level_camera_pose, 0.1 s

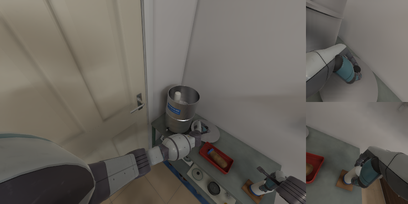R 599 722 149, 0 100 1, 90 -1 44, 41, tips 22 25 153, 31 86 154, 5 87 154. L 457 815 571, 82 54 20, 23 0 -97, 11, tips 21 -36 153, 23 -80 154, 9 -56 78. Base. Camera 857, 0 67 74, 100 0 0
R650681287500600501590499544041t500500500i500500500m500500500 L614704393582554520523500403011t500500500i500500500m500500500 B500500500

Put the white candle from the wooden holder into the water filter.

R650679287500600501590499544026t501522495i499485496m500492498 L614704393582554520523500403000t502472491i505528490
